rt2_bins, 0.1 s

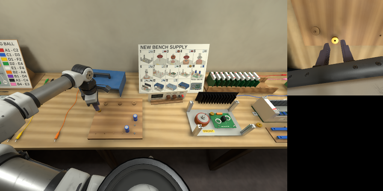R 661 251 64, 0 0 -100, -97 -23 0, 29. Base. Head 0 48. Camera 249 0 609, 67 0 -74, 0 -100 0

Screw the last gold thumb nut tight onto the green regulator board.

0 128 128 128 128 128 128 189 128 128 128 128 128
